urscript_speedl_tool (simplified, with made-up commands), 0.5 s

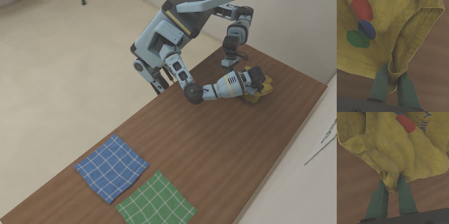R 513 995 917, 29 90 31, 61 -43 66, 15. L 395 997 1030, 12 94 -31, -70 -13 -70, 14. Base. Camera 1903, 3 79 61, 100 -4 0

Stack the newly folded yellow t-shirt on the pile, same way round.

right: speedl(in_tool([0.000, 0.002, -0.008, 0.01, 0.00, 0.00]), a=5)
right: rq_move(227)
left: speedl(in_tool([0.003, 0.003, -0.008, -0.01, 0.01, 0.00]), a=5)
left: rq_move(222)
set_base([0.000, 0.000, 0.000])
